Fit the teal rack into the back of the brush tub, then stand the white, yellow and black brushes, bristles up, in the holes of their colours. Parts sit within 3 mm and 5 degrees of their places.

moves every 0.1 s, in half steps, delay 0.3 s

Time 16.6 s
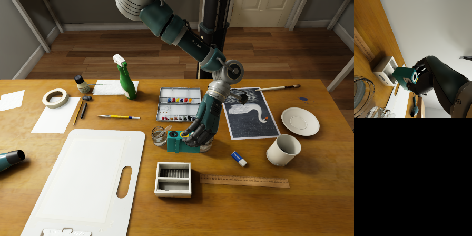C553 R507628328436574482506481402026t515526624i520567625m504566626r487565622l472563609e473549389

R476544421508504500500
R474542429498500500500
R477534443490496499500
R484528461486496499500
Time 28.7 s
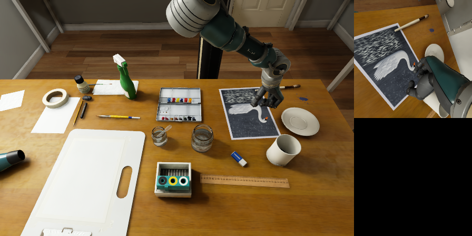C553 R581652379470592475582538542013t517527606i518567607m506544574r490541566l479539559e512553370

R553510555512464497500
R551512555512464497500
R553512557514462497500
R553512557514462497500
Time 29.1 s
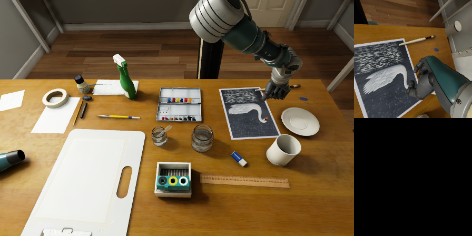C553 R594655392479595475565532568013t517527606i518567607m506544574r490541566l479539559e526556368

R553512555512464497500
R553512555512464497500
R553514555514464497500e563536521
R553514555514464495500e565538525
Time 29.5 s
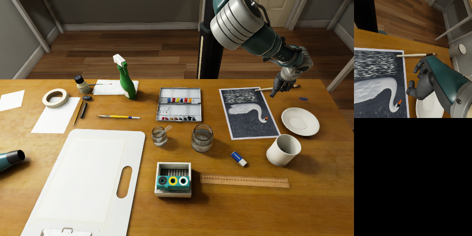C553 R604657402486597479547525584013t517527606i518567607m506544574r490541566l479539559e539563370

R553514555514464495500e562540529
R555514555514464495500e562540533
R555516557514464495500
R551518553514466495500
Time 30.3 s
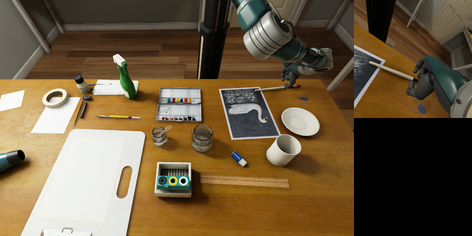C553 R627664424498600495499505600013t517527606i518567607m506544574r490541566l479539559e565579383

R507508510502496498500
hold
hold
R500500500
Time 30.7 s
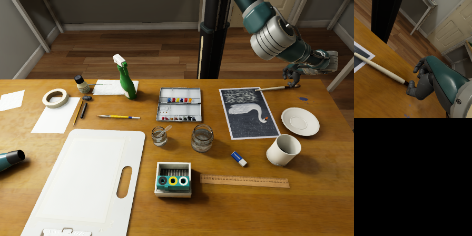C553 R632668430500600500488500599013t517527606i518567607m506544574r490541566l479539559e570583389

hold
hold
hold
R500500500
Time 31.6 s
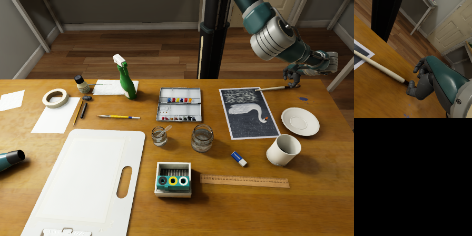C553 R633668428500600500488500599013t517527606i518567607m506544574r490541566l479539559e570584389

R502508494498502500500e506498502
R502508494
R502506494
R502506496
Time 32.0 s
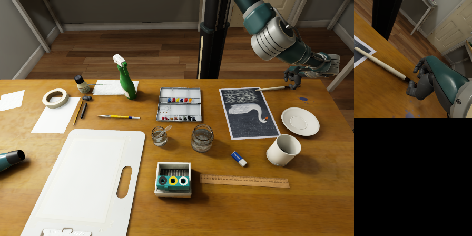C553 R633670426499600500489500599013t517527606i518567607m506544574r490541566l479539559e571584390

R502508498
R500510500
R500510502
R500510502
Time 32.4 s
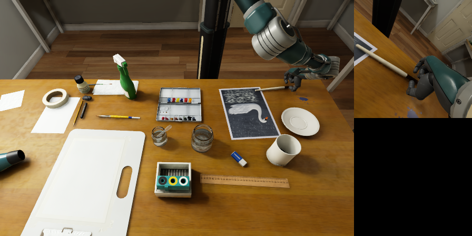C553 R634671425499600500489500599013t517527606i518567607m506544574r490541566l479539559e571584390

R500510502
R500508502
R500506502e496514508
R500506502e497518510
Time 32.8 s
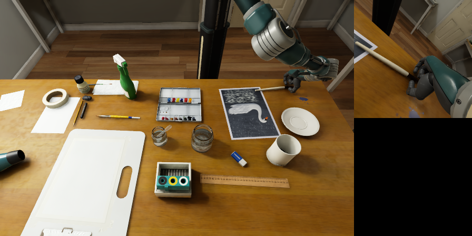C553 R634673425499600500489500599013t517527606i518567607m506544574r490541566l479539559e572586391

R498508502e494516508
R498500502i499501501e502496498
Rt500499501
hold
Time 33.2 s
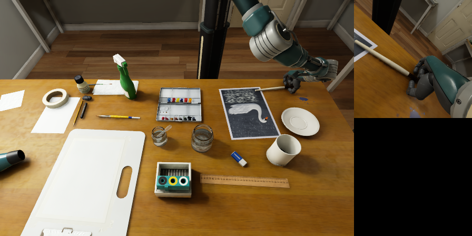C553 R634674425500600500489500599013t517527606i518566607m506544574r490541566l479539559e571588393

R500500502i499501501
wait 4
R498502502i499501502
hold
hold
R500502502500500500500t501505500i501495501
Ri501495500
Ri501494500
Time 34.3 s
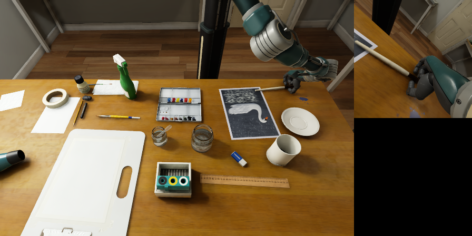C553 R634674425499600500489500599013t517526607i517566608m506544574r490541566l479539559e571587392

R498502500t500502500i500495500
Rt500502500i500495500
Rt500502500i501495500
Rt500503500i501495500
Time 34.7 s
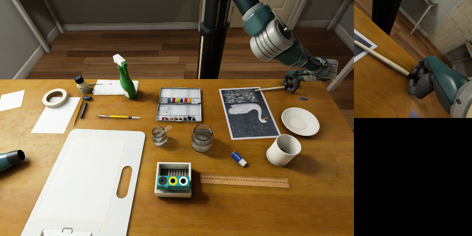C553 R634674426499600500489500599006t518531607i518560608m506544574r490541566l479539559e571587392

Ri500497500
Rt500501499i500499499
Rt500503498i500497498m500500497r500500497l500500498
hold
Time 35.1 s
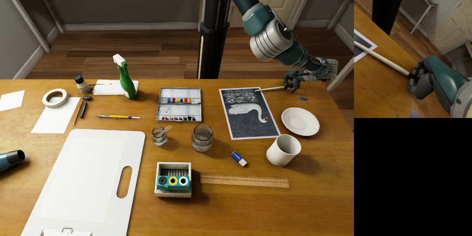C553 R634674425500600500489500599002t518533607i519556608m506544574r490541566l479539559e571587392

Rt501504498i501496498m500500497r500500497l501500497
Rm500500497r500500497
Rm500500497l501500498
Rt500503499i500496499m500500497r500500497l500500498
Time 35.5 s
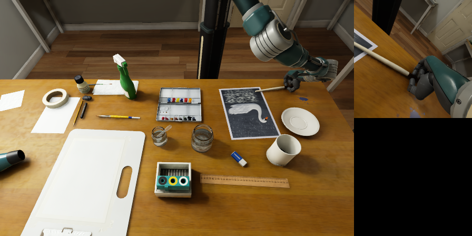C553 R634674425499600500489500599001t518534606i519556607m506544571r490540563l479539557e571587392

R500496502t500508496i501492496m500500497r500501498
R500492502t501515492i502486492r500501498l500501498
R500488502t502519488i504482488m500501498r500501498
R500482502t503519489m500501498r500501498l500501498
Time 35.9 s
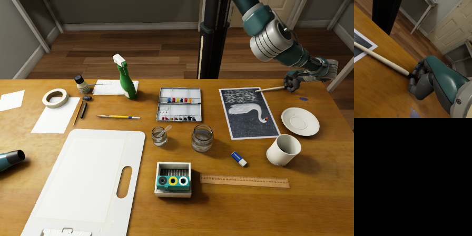C553 R634673425499600500489500599000t518535606i519555607m506544566r490541560l479539554e571587392

R492476494498504498500i503482488m500501498r500501498
R479470481496510496500m500500498
R460466464490518493500r499501498l500501499
R443460447485524489500e412450432
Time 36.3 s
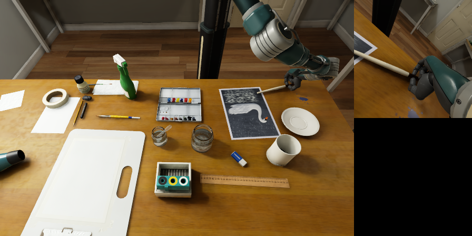C553 R633670425500600499490501599000t517536605i519555607m506545564r490542558l479541552e569585390

R431454436481530487500e396438431
R424452432481532487500e391436442
R424452434479530487500
R426450434477528487500
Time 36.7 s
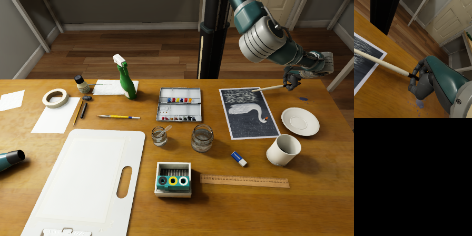C553 R623662414506599489507511599000t517536605i519555607m506545563r490543556l478542551e552575377

R428450434475528489500
R430450434475528489500
R430452434473528489500
R430450434474528491500
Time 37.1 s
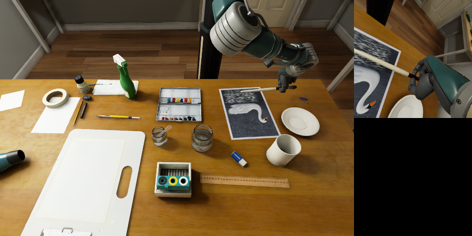C553 R607651399511595471529525592000t517536605i519555607m506545563r489543556l478542551e529562369

R430450434472528491500e401460515
R432452433472528493500
R435454435472528493500
R437454437472528493500
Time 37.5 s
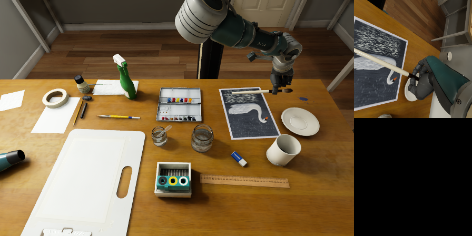C553 R592640384510587451549538578000t517536605i519555607m506545563r489543556l478542551e507553371

R439456439470526496500
R441458439470526498500
R443460441470528498500
R443460443472528495500
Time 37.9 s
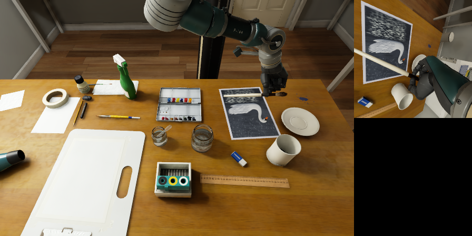C553 R575629368501573431566551555000t517536605i519555607m506545563r489543556l478542551e489550378

R443462445472528497500
R445464447470528498500
R449468449470530500500
R451470450472530499500
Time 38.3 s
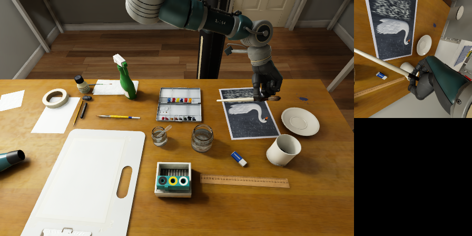C553 R564622356489559420576557532000t517536605i519555607m506545563r489543556l478542551e477549385

R453472450472530499500e487496511
R453472452472530499500
R456474454472530499500
R456478454474530499500
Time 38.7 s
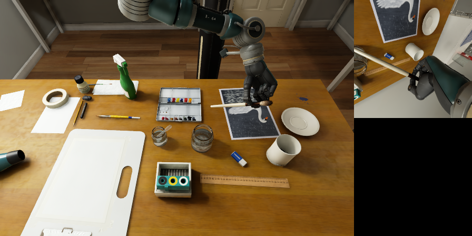C553 R552615345471543414580560503000t517536605i519555607m506545563r489543556l478542551e473549389

R458480456474530499500
R460480458474530499500
R460482458474532499500
R460482458476532499500t504518490i504482487
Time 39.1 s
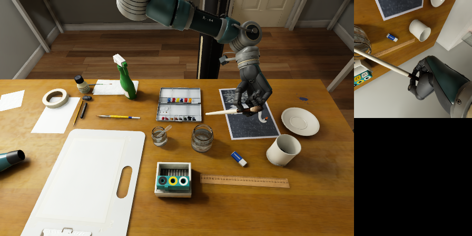C553 R540609334450525417577557470000t517536605i519555607m506545563r489543556l478542551e473550389

R462486460476532499500
R462486462476532497500e519504485
R462488464476532497500e523502483
R464488464476532497500
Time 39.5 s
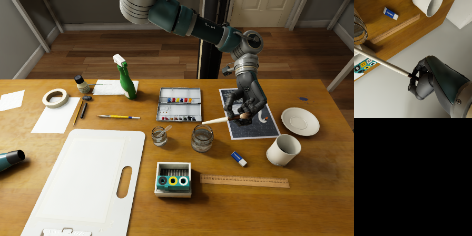C553 R532605326434513426569550447000t518535605i519555607m506545563r489543556l478542551e476552387

R464490464478532497500
R464492464478532497500
R464492466478534495500
R464496466478534495500
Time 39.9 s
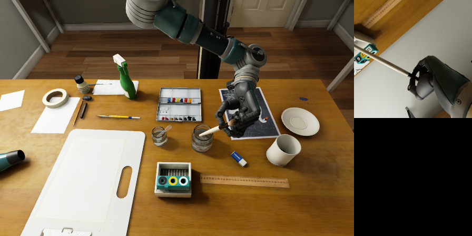C553 R522603317417503445552536423000t518535605i519555607m506545563r489543556l478542551e481553383

R464496466478532495500
R462498468478532495500
R462500470478532493500
R462502470478532491500
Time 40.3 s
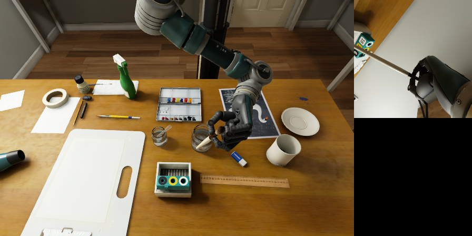C553 R515602311407499464535523409000t518535605i519555607m506545563r489543556l478542551e487556380

R462506472480530493500e533514486
R465508476482528493500
R469512482486520493500
R471518489490514495500
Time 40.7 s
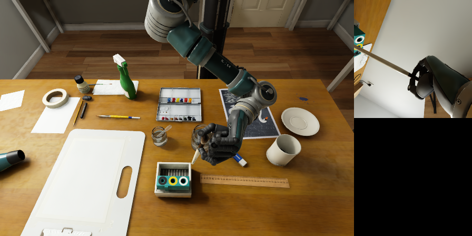C553 R506603305401501487513507401000t518535605i519555607m506545563r489543556l478542551e493559377

R480514495494508498500
R492506498
R500500502
hold
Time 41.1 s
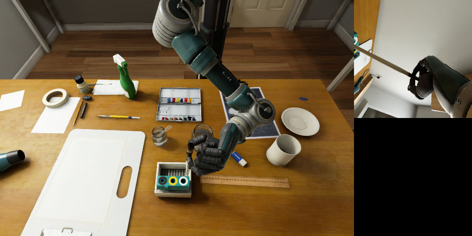C553 R500607302400503499501498400000t518535605i519555607m506545563r489543556l478542551e496562376

hold
hold
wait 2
R498498504498500500500
R494498502496500498500
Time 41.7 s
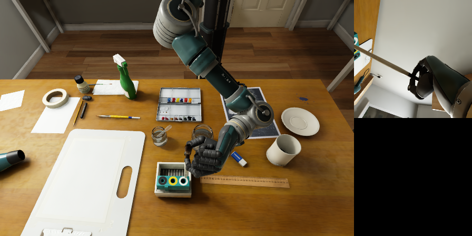C553 R500607302400503499501498400000t518535605i519555607m506545563r489543556l478542551e497562376

R492500502496500498500
R490500503496500498500
R492502502496500498500
R494502502496500498500
R496502504
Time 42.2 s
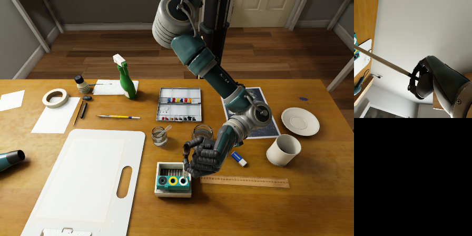C553 R498607302400504499501496400000t518535605i519555607m506545563r489543556l478542551e496563377

R498506504498500500500
R500508504
R500510502t503518491i504482486
R500510502
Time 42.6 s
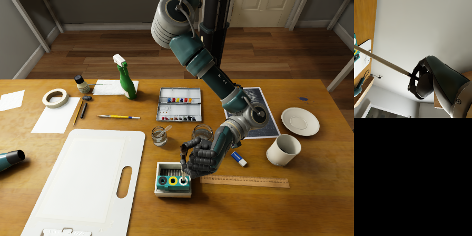C553 R497609302400505499501494400000t518535605i519555607m506545563r489543556l478542551e495563377

R500510504
R502510504
R502508504
R502508502
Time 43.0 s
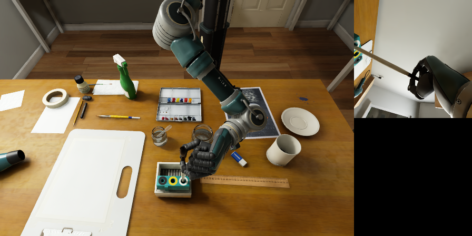C553 R497611302400505499501494400000t518535606i519554607m506545563r489543556l478542551e496565377

R500510502
R500510504
R500510504
R500510504
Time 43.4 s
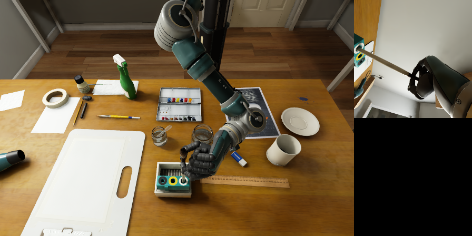C553 R497613302400505499501494400000t518535606i519554607m506545563r489543556l478542551e497566377

R502510502
R502508502
R502508504
R500510504
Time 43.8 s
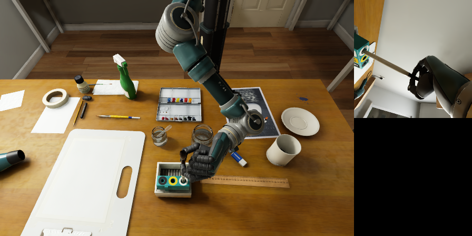C553 R497616302400505499501494400000t518535606i519554607m506545563r489543556l478542551e498567377

R500510504
R500510504
R500508502
R500508502
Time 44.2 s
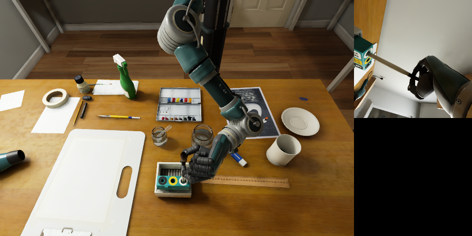C553 R497619302400505499501494400000t518535606i519554607m506545563r489543556l478542551e499569377

R502510504
R502510504
R502510502e512502497
R500508502
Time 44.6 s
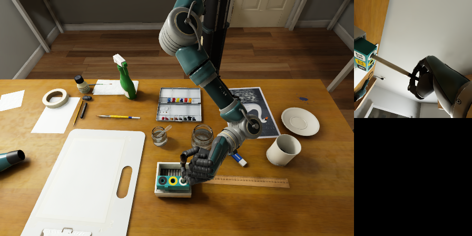C553 R497621302400505499501494400000t518535606i519554607m506545563r489543556l478542551e500570377

R500504504
R500504504
R500502504
R500502504
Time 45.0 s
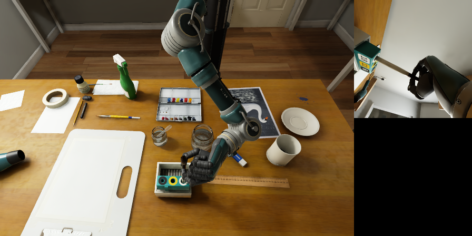C553 R497623302400505499501494400000t518535606i519554607m506545563r489543556l478542551e502571376

R500502504
R500504502
R502504502
R500498504
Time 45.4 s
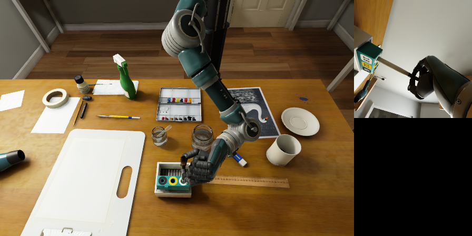C553 R497624302400505499501494400000t518535606i519554607m506545563r489543556l478542551e502571376

hold
R500498502
hold
hold
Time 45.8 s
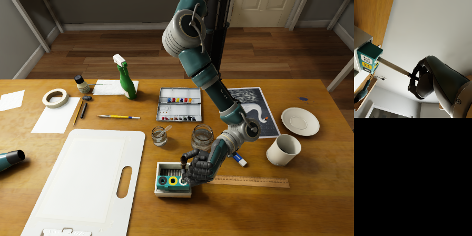C553 R497624302400505499501494400000t518535606i519554607m506545563r489543556l478542551e502571377

hold
Rt503513494i503487491
R502500502t501504499i501496498
R502502502t500499500i500501500
R502504504
Rt500498500i500501499
